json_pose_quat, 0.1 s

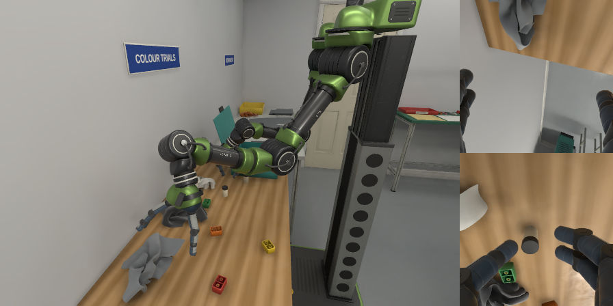R 495 129 961, -1 13 -99, -100 0 1, 39, tips 0 -29 145, 12 27 147, -12 27 146. L 532 686 1059, 33 34 -88, -94 6 -33, 126, tips 0 75 145, 12 -74 147, -12 -74 147. Base. Camera 270 1124 1494, 20 -90 -38, -98 -21 0
{"right": {"position": [0.495, 0.129, 0.961], "rotation": [0.041, -0.707, 0.704, 0.049], "gripper": 0.039, "thumb": [0.000, -0.029, 0.145], "index": [0.012, 0.027, 0.147], "middle": [-0.012, 0.027, 0.146]}, "left": {"position": [0.532, 0.686, 1.059], "rotation": [0.247, -0.685, 0.686, 0.004], "gripper": 0.126, "thumb": [0.000, 0.075, 0.145], "index": [0.012, -0.074, 0.147], "middle": [-0.012, -0.074, 0.147]}, "base": [0.000, 0.000, 0.000]}

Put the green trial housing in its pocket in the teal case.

{"right": {"position": [0.527, 0.182, 0.951], "rotation": [0.057, -0.706, 0.703, 0.057], "thumb": [0.000, -0.028, 0.145], "index": [0.012, 0.028, 0.146], "middle": [-0.012, 0.028, 0.146]}, "left": {"rotation": [0.247, -0.685, 0.686, 0.003]}}
